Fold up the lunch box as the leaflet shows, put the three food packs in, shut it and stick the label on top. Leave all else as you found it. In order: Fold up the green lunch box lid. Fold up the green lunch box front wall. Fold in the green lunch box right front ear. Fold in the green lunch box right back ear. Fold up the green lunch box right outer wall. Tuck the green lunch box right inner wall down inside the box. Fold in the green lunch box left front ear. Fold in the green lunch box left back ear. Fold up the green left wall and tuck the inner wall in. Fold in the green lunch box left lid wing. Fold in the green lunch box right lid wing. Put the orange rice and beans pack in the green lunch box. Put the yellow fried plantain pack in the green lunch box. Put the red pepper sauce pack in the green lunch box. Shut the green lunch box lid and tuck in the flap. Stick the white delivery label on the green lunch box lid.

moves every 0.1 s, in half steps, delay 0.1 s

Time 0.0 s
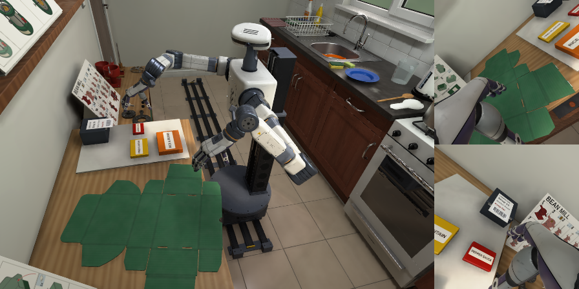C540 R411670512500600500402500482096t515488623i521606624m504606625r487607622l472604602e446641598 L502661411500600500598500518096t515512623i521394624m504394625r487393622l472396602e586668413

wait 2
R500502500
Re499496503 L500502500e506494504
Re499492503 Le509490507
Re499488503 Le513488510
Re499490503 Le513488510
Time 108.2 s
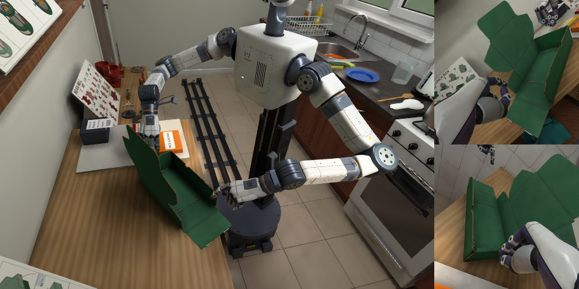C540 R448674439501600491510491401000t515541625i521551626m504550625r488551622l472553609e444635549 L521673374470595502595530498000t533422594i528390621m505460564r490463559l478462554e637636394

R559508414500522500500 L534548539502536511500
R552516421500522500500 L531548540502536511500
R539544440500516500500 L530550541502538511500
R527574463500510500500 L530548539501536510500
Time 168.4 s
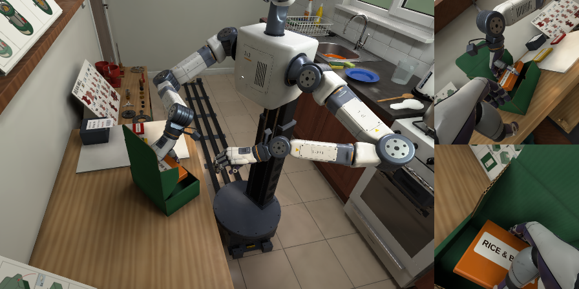C540 R458675412500600500428500430096t514483620i522607624m504604626r488604622l472607600e449634509 L515668411460591502591541494042t515482624i521425625m504424625r487424622l472423610e634620384

hold
R500500500
R499500502502500501500
hold
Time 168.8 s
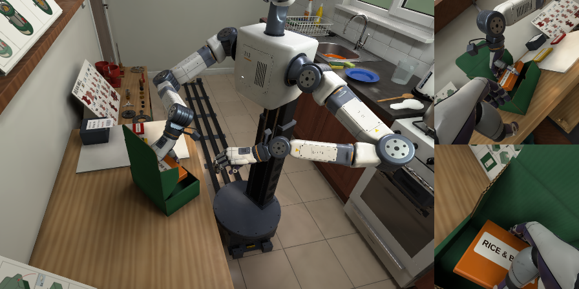C540 R458675412500600500428500430096t514483620i522607624m504604626r488604622l472607600e449635510 L515668410460591503591540494042t515482624i521425625m504424625r487424622l472423610e634620384

Rt499513503i499486504r500493502
hold
hold
R499528497
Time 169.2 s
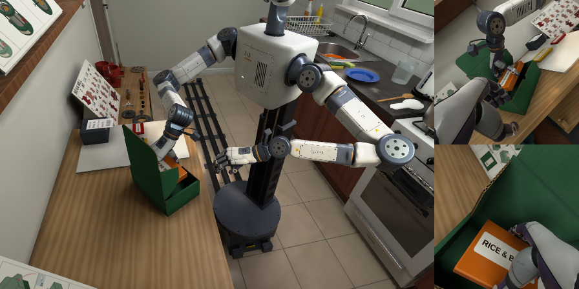C540 R457675412500600500428500430096t515483620i522607624m504604626r487604622l472607600e449634509 L515668411460591503591541494042t515482624i521425625m504424625r487424622l472423610e634620384

R499560494t498512503i499485504r501495501
R499586497
R498586499e518532505
R499576502e516526505
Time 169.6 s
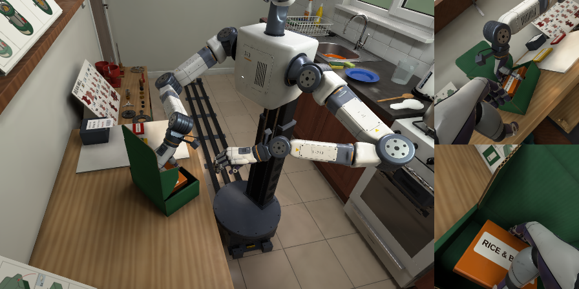C540 R457685412500600501428500430096t515482620i521607624m504604626r487604622l472607600e452639510 L515668411460591502591541494042t515482624i521425625m504424625r487424622l472423610e634620384

R502554501e512518503
R503526499e507510500
Re503504499
R502510501t497512502i500486503
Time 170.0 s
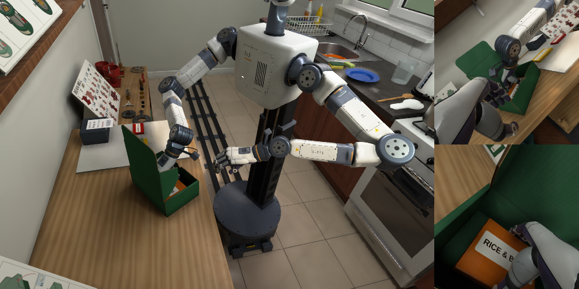C540 R457696412499600500428499430096t515482620i520607624m504604626r488604622l472607600e454643510 L515668411459591502591541494042t515482624i521425625m504424625r487424622l472423610e634620384

hold
hold
R498510499t499505501i500494502m500495500r500497501
R496504495t500499500i500501500m500499500r500499500
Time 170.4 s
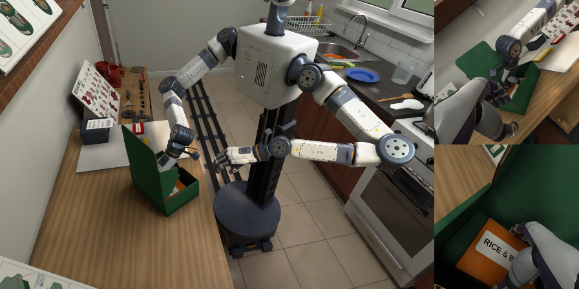C540 R457697412499600499428498430096t515484621i520606623m504604626r488604622l472607600e455643511 L515668411459591502591541494042t515482624i521425625m504424625r487424622l472423610e634620384

R496472495t500497499i500503499m500502500r500502500l500502499
R497438498t500496498i500503498m500504499r500504499l500503498
R498412499m500503499r500503499e478464493
R503410507t500500499e478464497
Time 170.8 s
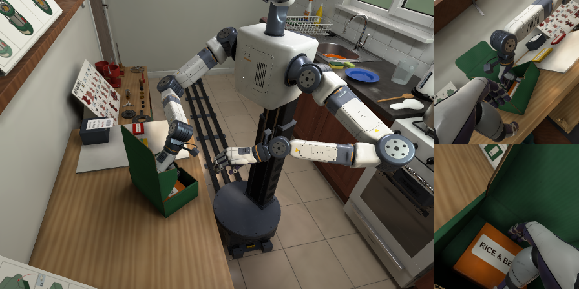C540 R457689411500600500428500430096t515480619i520609622m504605625r487607622l472609599e453641510 L515668410460591503591540494042t515482624i521425625m504424625r487424622l472423610e634620384

R511422534495500504500m500503499e475474524
R518442567492500509500t500502501i500501500m500505498r500504498
R518462593491502511500
R510474605491504511500i501501500m500504498r500504498
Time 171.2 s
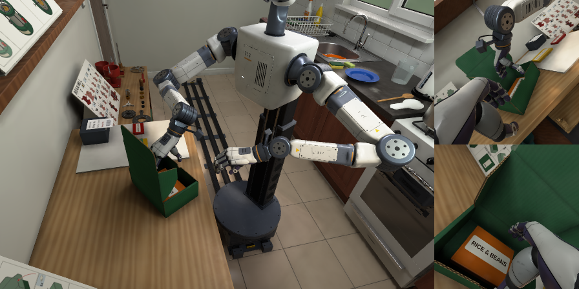C540 R459675419495600496428494430096t515481619i520611621m504610624r487609620l472610598e448636515 L515668410459591503591541494042t515482624i521425625m504424625r487424622l472423610e634620384

R487486604493508507500
R461492596499510502500l500501500e480486597
R439496589503514499500r500501499e479474594
R431500586504516498500t500501500e486472591
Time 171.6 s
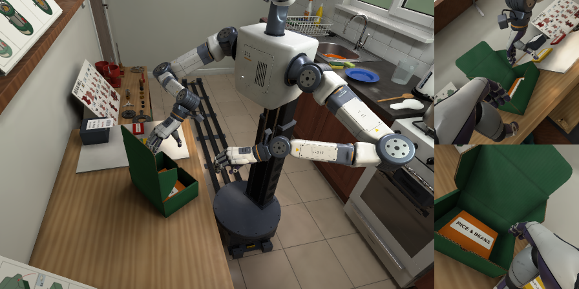C540 R455672440491599492425488435096t515481619i521611621m504613622r487612619l472611598e444636534 L515668411459591503591541494042t515482624i521425625m504424625r487424622l472423610e634620384

R427506582503518495500e493474587
R423508577504520493500e496474579
R420516567504526493500e499480559
R418526556504532493500e503488543
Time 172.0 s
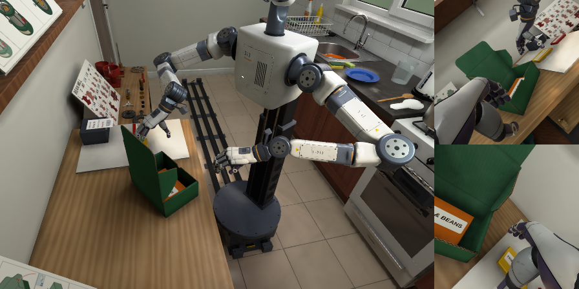C540 R438673458494600496415493448096t515482619i521611621m504613622r487613618l472610598e442629554 L515668411459591502591541494042t515482624i521425625m504424625r487424622l472423610e634620384

R416534548505536492500
R422540539505536492500
R436554532503530495500
R450566525502522497500
